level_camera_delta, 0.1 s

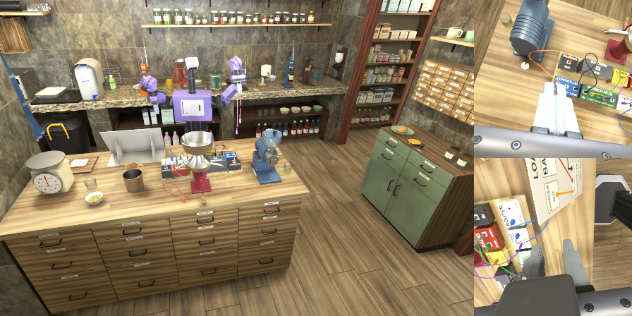R -564 744 1810, 6 100 2, -26 0 97, 27. L 29 614 1847, 17 86 -48, -94 0 -34, 3. Base. Camera 1128, 1 53 85, 100 -1 0

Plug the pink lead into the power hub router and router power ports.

R500500501500500500500 L501499501500500500497 B500500574
